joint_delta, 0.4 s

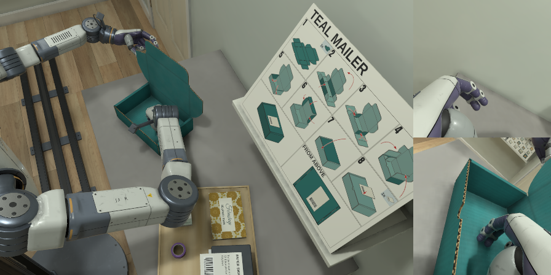R joints 64 24 -89 81 79 -42 -19, 545 20 17, 1 0 -100, 30 95 0, 53, tips 16 13 124, 24 81 125, 6 81 125, -10 40 66, -21 39 59. L joints 41 37 -34 56 121 -46 -4, 696 239 140, 5 -94 -34, -100 -5 -1, 49, tips 15 -15 124, 23 -78 125, 6 -79 125, -10 -41 66, -21 -39 60. Torso joints 748. Base. Camera 170 -659 1096, 37 41 -83, 74 -67 0

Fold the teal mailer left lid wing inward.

R484497499482510513473485t496506500i501500500m500500501r500500500l500500500 L502493491508490517511501t500500500r500500500l500500499 T498 B500500500
